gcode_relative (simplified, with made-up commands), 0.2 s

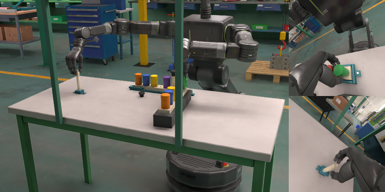R 661 -471 127, 0 0 -100, 98 21 0, 34, tips 15 21 124, 24 70 125, 6 70 125, -10 40 66, -21 39 60. L 375 45 88, 0 0 -100, 80 61 0, 37, tips 14 -19 125, 25 -72 125, 6 -71 125, -10 -43 56, -22 -42 51. Base. Camera 1934 921 632, -76 -56 -34, -58 81 -3

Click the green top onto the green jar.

T1 G91 G1 X0.0 Y0.0 Z0.0 A0.0 B0.0 C0.0 S25.8
T1 M100 (thumb) 0.1 2.4 0.0
T1 M100 (index) 0.0 -3.3 0.0
T1 M100 (middle) 0.0 -3.3 0.0
T2 G91 G1 X-0.3 Y2.1 Z5.3 A0.0 B0.0 C0.3 S56.8
T2 M100 (thumb) 1.0 7.5 0.0
T2 M100 (index) -1.1 -9.5 0.0
T2 M100 (middle) 0.1 -9.5 0.0
T2 M100 (ring) 0.1 1.8 4.5
T2 M100 (little) -0.8 0.3 1.7
